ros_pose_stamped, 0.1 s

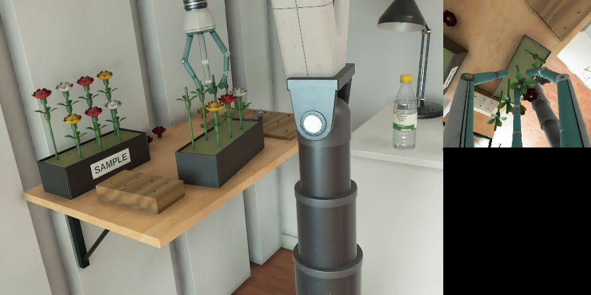R 372 -255 205, -9 1 -100, -100 4 9, 47, tips 0 -29 199, 26 15 200, -26 15 199. Base. Camera -235 845 498, 45 -82 -35, -89 -44 -10
pose: {position: {x: 0.3724, y: -0.2546, z: 0.2050}, orientation: {x: 0.690, y: -0.722, z: -0.036, w: 0.027}}
gripper: {position: 0.0465}
thumb: {thumb_x: 0.0000, thumb_y: -0.0293, thumb_z: 0.1992}
index: {index_x: 0.0262, index_y: 0.0146, index_z: 0.1999}
middle: {middle_x: -0.0259, middle_y: 0.0146, middle_z: 0.1994}
base: {forward: 0.0000, left: 0.0000, turn_left: 0.000}

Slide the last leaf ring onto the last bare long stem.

pose: {position: {x: 0.3763, y: -0.2542, z: 0.2068}, orientation: {x: 0.691, y: -0.723, z: -0.005, w: 0.001}}
thumb: {thumb_x: 0.0000, thumb_y: -0.0294, thumb_z: 0.1992}
index: {index_x: 0.0256, index_y: 0.0146, index_z: 0.1992}
middle: {middle_x: -0.0261, middle_y: 0.0153, middle_z: 0.1995}
base: {forward: 0.0001, left: 0.0000, turn_left: 0.000}
